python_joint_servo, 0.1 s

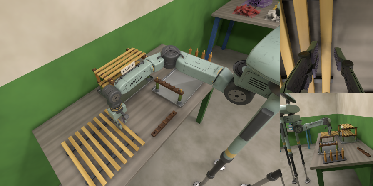R joints -10 99 -97 84 99 -84 86, 584 455 807, 0 0 -100, 13 -99 0, 30. Torso joints 615. Base. Camera 99 607 1552, 58 -36 -73, -61 -78 -10
arm.servo_j([-0.174, 1.722, -1.688, 1.474, 1.736, -1.474, 1.500])
arm.gripper.move(0.030)
torso.move(0.615)
base.move(0.000, 0.000, 0.000)

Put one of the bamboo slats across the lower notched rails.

arm.servo_j([-0.174, 1.705, -1.697, 1.477, 1.719, -1.461, 1.503])
